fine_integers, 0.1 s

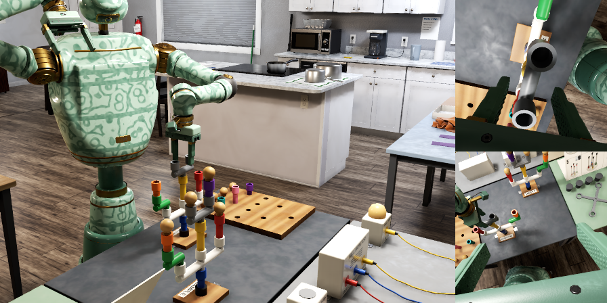R 291 -204 640, 61 14 -78, 22 -97 0, 110. L 442 77 273, -1 -1 -100, -93 -37 2, 54. Base. Camera 1771 -721 781, -77 57 -30, 59 81 1
29147,-20393,63959,-28780,-3225,-10046,11000,44233,7723,27307,25882,-17533,-84,5354,0,0,0

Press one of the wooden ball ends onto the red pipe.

29127,-20381,63959,-28783,-3226,-10049,11000,42775,10118,31515,26002,-17355,-98,5354,-7,5,3
